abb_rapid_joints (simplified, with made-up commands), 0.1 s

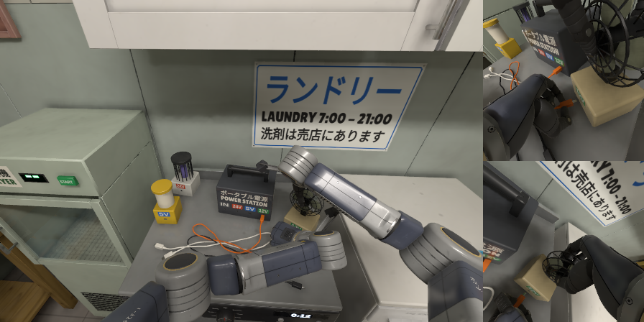R joints 34 72 -72 87 29 -102 64, 580 -238 990, -5 -16 -99, 86 -50 4, 30, tips 12 24 123, 20 63 124, 4 74 124, -13 71 122, -27 66 109. L joints -32 63 -69 48 12 -92 131, 516 -187 870, 31 -24 -92, -68 -73 -4, 2, tips 18 -34 106, 18 -57 108, 7 -45 62, -10 -43 55, -22 -42 50. Torso joints 583. Base. Camera 117 -7 1462, 82 -6 -57, -8 -100 0
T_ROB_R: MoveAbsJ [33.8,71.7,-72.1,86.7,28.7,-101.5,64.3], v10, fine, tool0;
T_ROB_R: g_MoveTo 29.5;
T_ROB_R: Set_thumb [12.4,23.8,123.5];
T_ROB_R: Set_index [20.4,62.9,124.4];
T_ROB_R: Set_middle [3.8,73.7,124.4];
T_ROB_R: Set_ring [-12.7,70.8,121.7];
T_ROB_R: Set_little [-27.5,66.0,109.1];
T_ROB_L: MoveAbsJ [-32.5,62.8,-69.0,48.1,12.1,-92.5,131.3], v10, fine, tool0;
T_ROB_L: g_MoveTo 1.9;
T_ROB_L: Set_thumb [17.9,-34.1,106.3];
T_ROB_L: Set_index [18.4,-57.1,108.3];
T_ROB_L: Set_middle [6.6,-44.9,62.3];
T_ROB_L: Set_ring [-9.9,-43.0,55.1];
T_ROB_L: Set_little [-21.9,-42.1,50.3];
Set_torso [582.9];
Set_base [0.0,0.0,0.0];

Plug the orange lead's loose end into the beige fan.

T_ROB_R: MoveAbsJ [34.1,70.4,-73.1,86.3,28.6,-100.6,64.5], v100, fine, tool0;
T_ROB_R: g_MoveTo 15.1;
T_ROB_R: Set_thumb [17.8,56.5,111.9];
T_ROB_R: Set_index [20.2,46.9,118.7];
T_ROB_R: Set_middle [3.8,64.9,122.9];
T_ROB_R: Set_ring [-12.1,64.9,120.6];
T_ROB_R: Set_little [-27.5,65.9,109.0];
T_ROB_L: MoveAbsJ [-34.6,63.5,-68.1,44.9,12.4,-92.7,132.5], v150, fine, tool0;
T_ROB_L: g_MoveTo 0.0;
T_ROB_L: Set_thumb [18.7,-42.6,102.2];
T_ROB_L: Set_index [19.7,-48.4,103.3];
T_ROB_L: Set_middle [6.6,-44.9,62.9];
T_ROB_L: Set_ring [-10.1,-43.7,55.2];
T_ROB_L: Set_little [-21.5,-42.1,50.4];
Set_torso [581.9];
